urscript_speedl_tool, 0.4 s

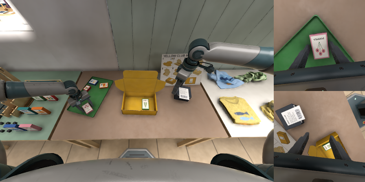R 255 477 379, 0 100 0, -67 0 -74, 72. L -401 709 363, 0 100 0, -74 0 -67, 68. Base. Head 0 53. Camera 1547, 0 80 60, 100 0 0

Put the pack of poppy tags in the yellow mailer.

speedl(in_tool([0.000, 0.000, 0.000, 0.00, 0.00, 0.00]), a=5) # right
rq_move(111) # right
speedl(in_tool([0.000, 0.004, 0.000, 0.00, 0.00, 0.00]), a=5) # left
rq_move(214) # left
set_base([0.000, 0.000, 0.000])
set_head([0.00, 0.00])
